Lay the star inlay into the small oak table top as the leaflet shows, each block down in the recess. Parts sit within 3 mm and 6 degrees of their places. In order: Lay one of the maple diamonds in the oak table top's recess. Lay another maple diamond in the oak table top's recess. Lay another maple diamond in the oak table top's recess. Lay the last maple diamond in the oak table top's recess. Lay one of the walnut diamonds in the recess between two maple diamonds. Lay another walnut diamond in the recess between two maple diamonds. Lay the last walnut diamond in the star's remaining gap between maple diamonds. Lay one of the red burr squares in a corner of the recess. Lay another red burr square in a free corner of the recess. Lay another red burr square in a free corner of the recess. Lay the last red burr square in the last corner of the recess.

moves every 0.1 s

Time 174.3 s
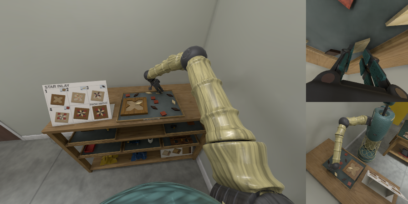C538 R515639479550583525455500589027e542534375

R499493499
R497485497500499500500
R491478491500494500500
R486477485500489500500
R482483480500485500500
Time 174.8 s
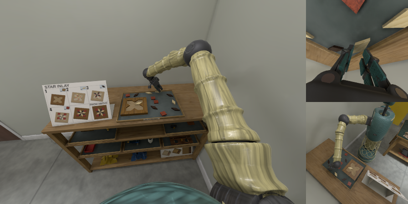C538 R511631475548583529447500585027e545526372

R479491478500482500500
R480496478500481500500
R481498480499482501500
R482499481499482501500
R482500481500481500500
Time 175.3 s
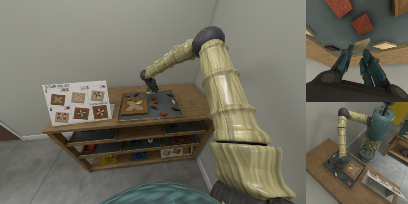C538 R501629465535583544422500563027e550516367

R482500482500481500500
R483500482499481500500
R484499482499481501500
R484499482500481501500
R484500483500481501500
